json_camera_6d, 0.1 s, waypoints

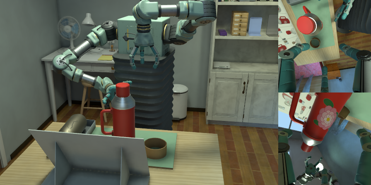R -85 35 1533, 45 32 -83, 89 -17 42, 142, tips 0 -94 139, 81 47 140, -81 47 140. L 22 -128 1368, 1 93 37, -12 -36 92, 90, tips 0 52 146, 46 -27 146, -46 -26 147. Base. Camera 778, -1 -93 -36
{"right": {"position": [-0.085, 0.035, 1.533], "rotation": [0.005, 0.931, 0.364, 0.892, -0.169, 0.419], "gripper": 0.142, "thumb": [0.000, -0.094, 0.139], "index": [0.081, 0.047, 0.140], "middle": [-0.081, 0.047, 0.140]}, "left": {"position": [0.022, -0.128, 1.368], "rotation": [-0.993, 0.054, -0.106, -0.118, -0.363, 0.924], "gripper": 0.090, "thumb": [0.000, 0.052, 0.146], "index": [0.046, -0.027, 0.146], "middle": [-0.046, -0.026, 0.147]}, "base": [0.000, 0.000, 0.000]}

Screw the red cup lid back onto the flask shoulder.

{"right": {"position": [-0.084, 0.035, 1.533], "rotation": [0.005, 0.931, 0.364, 0.892, -0.169, 0.419], "gripper": 0.142, "thumb": [0.000, -0.094, 0.139], "index": [0.081, 0.048, 0.139], "middle": [-0.081, 0.047, 0.139]}, "left": {"position": [0.021, -0.129, 1.368], "rotation": [-0.993, 0.054, -0.105, -0.118, -0.363, 0.924], "gripper": 0.090, "thumb": [0.000, 0.053, 0.146], "index": [0.046, -0.027, 0.146], "middle": [-0.047, -0.025, 0.147]}, "base": [0.000, 0.000, 0.000]}
